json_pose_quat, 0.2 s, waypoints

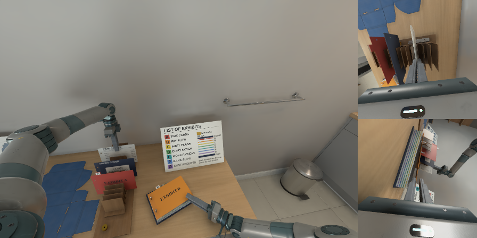R 498 115 68, 21 98 -6, -9 9 99, 13. L 564 604 185, -18 -11 -98, 84 50 -21, 3. Base. Camera 138 34 852, 75 29 -59, 36 -93 0
{"right": {"position": [0.498, 0.115, 0.068], "rotation": [0.108, 0.036, 0.729, 0.675], "gripper": 0.013}, "left": {"position": [0.564, 0.604, 0.185], "rotation": [0.050, -0.493, -0.864, 0.091], "gripper": 0.003}, "base": [0.000, 0.000, 0.000]}

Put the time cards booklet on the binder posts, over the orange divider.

{"right": {"position": [0.499, 0.115, 0.068], "rotation": [0.108, 0.036, 0.728, 0.676]}, "left": {"position": [0.564, 0.604, 0.184], "rotation": [0.049, -0.493, -0.864, 0.093], "gripper": 0.000}}
